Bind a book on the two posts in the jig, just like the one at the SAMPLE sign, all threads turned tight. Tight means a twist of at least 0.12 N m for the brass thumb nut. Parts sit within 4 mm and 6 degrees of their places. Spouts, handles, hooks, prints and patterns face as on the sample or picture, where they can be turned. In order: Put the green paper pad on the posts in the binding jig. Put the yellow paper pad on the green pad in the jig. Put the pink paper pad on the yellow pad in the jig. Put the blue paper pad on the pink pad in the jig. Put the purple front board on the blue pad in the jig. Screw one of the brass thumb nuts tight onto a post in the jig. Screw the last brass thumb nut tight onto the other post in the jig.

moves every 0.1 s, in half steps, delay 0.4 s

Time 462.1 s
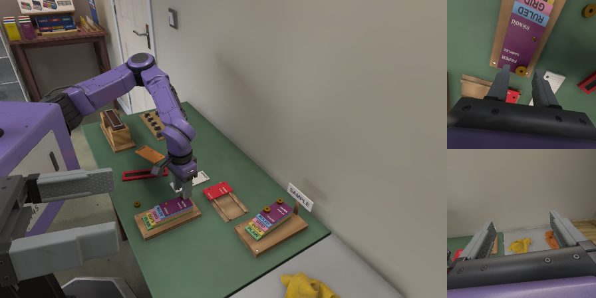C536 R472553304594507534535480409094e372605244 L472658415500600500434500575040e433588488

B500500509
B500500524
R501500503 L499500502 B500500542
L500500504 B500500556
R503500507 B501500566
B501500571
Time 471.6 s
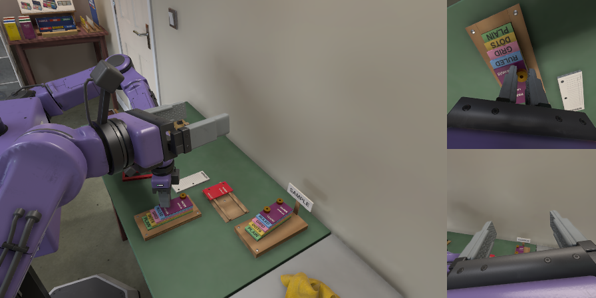C536 R492553351574507567567480429094e423605258 L460663407500600500506500600019e418587477

L500502500500500500514
hold
hold
hold
L500500500500492500500
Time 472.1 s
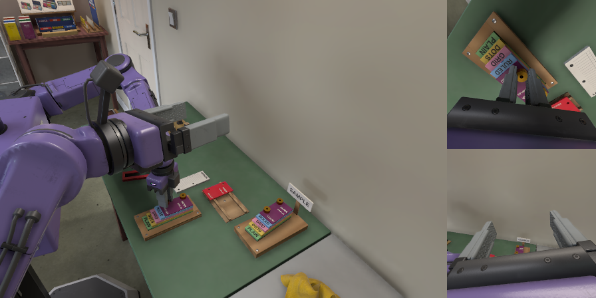C536 R492553351574507567567480429094e422605258 L460663407500600500537500593019e418586477

L499500502500454500500
L500500500500410500500
L500498500500380500500
L502498501500370500500
L502500501500370500500
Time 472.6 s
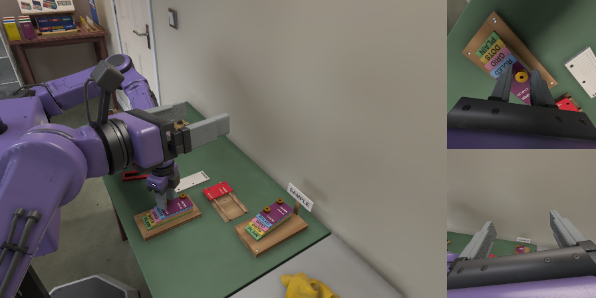C536 R492553351574507567567480429094e422605258 L460663407500600500535500594033e418587477

L499500502500368500500
L500500500500368500500
L500498500500368500500
L500500500500370500500e501522506
L498500499500370500500
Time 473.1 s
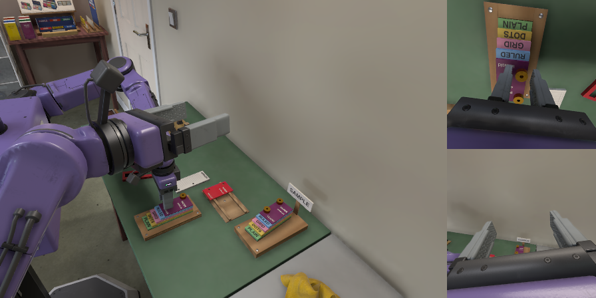C536 R492553351574507567567480429094e422605258 L460663408500600500446500584033e418589478

L498500499500368500500
L500500500500368500500
L500498500500368500500
L500500500500370500500e499530509
L500498500501370498500
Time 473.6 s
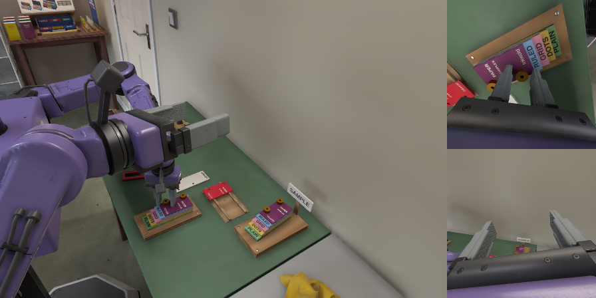C536 R492553351574507567567480429094e422605258 L460663408500600500400500497033e418593479

L499500502500368500500
L500500500500368500500
L500500500500368500500
L500500500500370500500
L500498500500370500500
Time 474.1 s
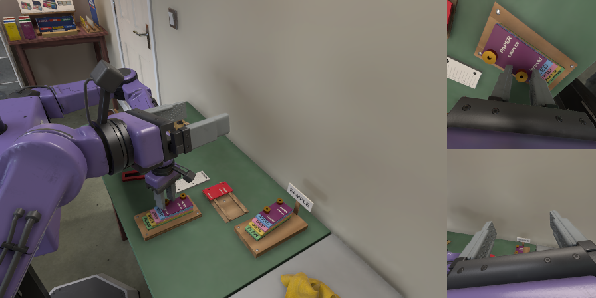C536 R492553351574507567567480429094e422604258 L460663407500600500451500413033e419599480

L499500502502368501500
L500500500502368501500
L500500500500368500500
L500500500500370500500e498538499
L500500500500370500500
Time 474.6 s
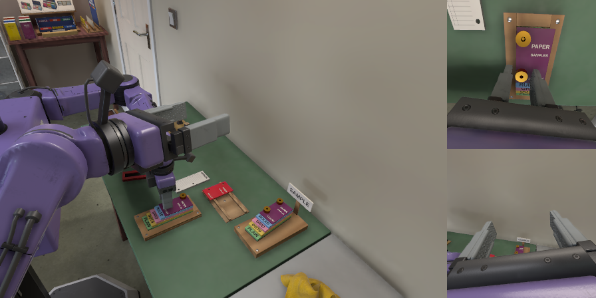C536 R492553351574507567567480429094e422604258 L460663408500600500549499413033e418604481

L500500500500370500500
L500500500500368500500
L500500500500376500500
L500500500500414500500
L500500500502458501500
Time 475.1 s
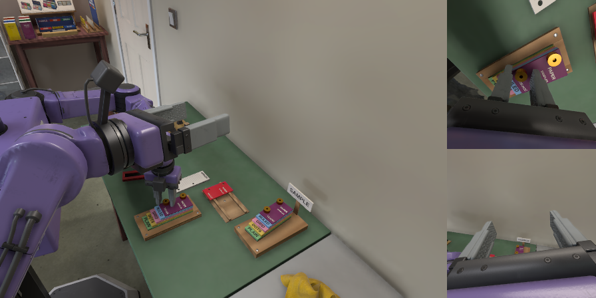C536 R492553351574507567567480429094e422605258 L460663408500600500600500497033e418612481

hold
hold
hold
L499500502498548499479
L499500502498594499500
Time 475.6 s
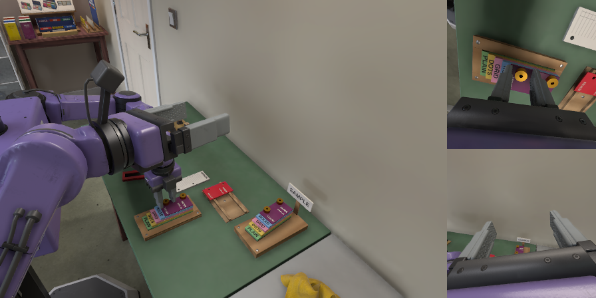C536 R492553351574507567567480429094e422605258 L460663408500600500579500561033e418618480

L500500500500626500500
L500500500500632500500
L500500500500634500500
L500500500500634500504
L500500500500634500500
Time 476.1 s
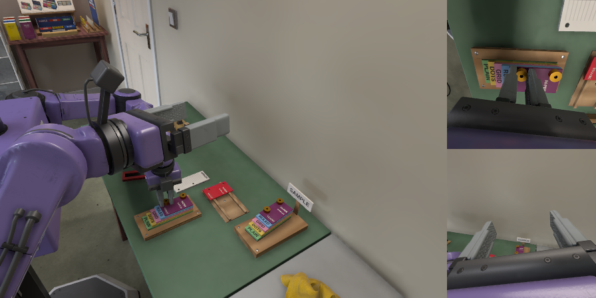C536 R492553351574507567567480429094e422605258 L460663408500600500595500531019e418616480

L500500500500634500500
L500500500500634500500
L500500500500634500500e498478503
L500500500500634500500
L500500500500634500500
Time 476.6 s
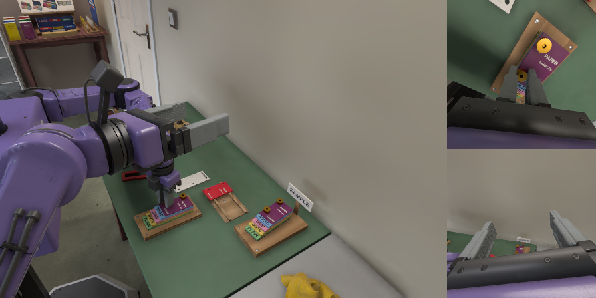C536 R492553351574507567567480429094e422605258 L460663408500600500574500433019e419607481

L500500500500634500500
L500500500500632500500
L500500500500632500500
L500500500500634500500
L500500500500634500500
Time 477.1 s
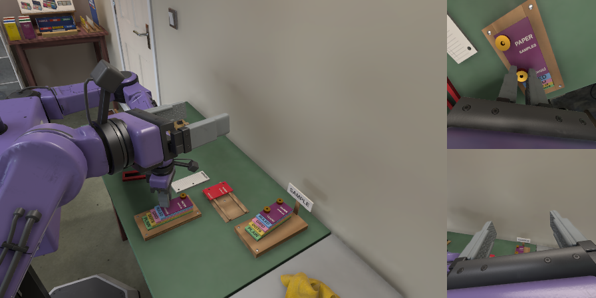C536 R492553351574507567567480429094e422605258 L460663408500600500479500402019e419601481

L500500500500634500500
L500500500500634500500
L500500500500634500500
L500500500500634500500
L500500500500634500500e499490497
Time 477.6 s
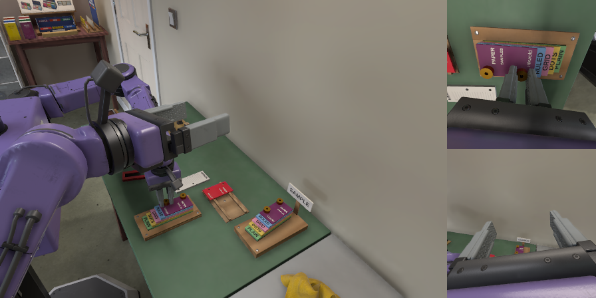C536 R492553351574507567567480429094e422605258 L460663408500600500405500468019e418595480

L500500500500634500500
L500500500500634500500
L500500500500634500500
L500500500500634500500
L500500500500632500500
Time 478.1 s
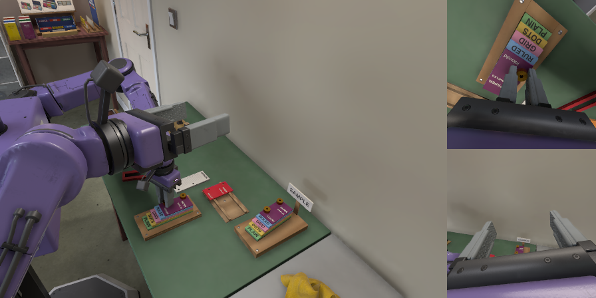C536 R492553351574507567567480429094e422605258 L460663408500600500425500566019e418590479

L500500500500626500500
L500500500500586500500
L500500500500544500500
hold
hold
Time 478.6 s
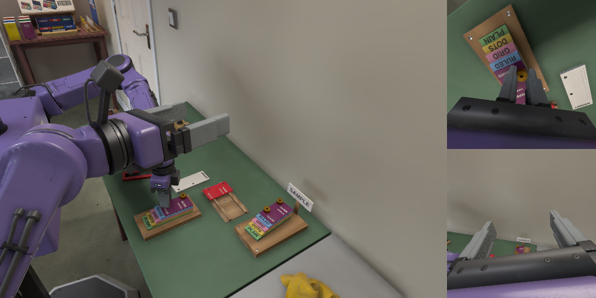C536 R492553351574507567567480429094e422605258 L460663408500600500519500598019e418587477

hold
L500500500500452500514
L500500500500406500500
L500500500500372500500
L500500500500368500500
